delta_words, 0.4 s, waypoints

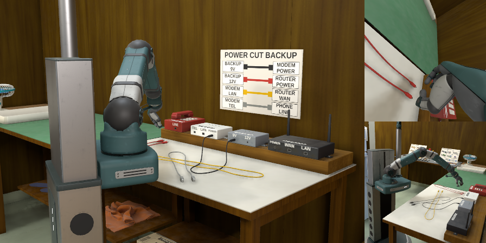R -114 372 1953, 34 93 16, -36 -3 93, 9, tips 17 30 106, 18 64 108, 6 43 74. Base. Camera 453, 0 17 99, 100 1 0

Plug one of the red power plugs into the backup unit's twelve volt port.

R left 9 down 25 away 12 tipaway 1 ccw 1 open 1t500500501i500500500m500500500 B500500500
